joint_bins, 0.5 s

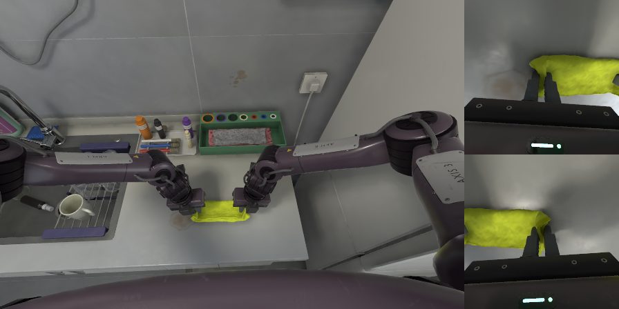R joints 71 24 -119 88 -43 -10 -30, 402 -58 18, -1 19 -98, 1 -98 -19, 9. L joints 70 33 -117 90 -43 -11 -36, 406 108 18, 0 -19 -98, 0 -98 19, 9. Torso joints 868. Base. Camera 127 -3 767, 56 -3 -83, -5 -100 0

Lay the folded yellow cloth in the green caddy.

132 132 130 135 125 125 132 17 132 131 130 135 124 126 131 18 128 128 128 128
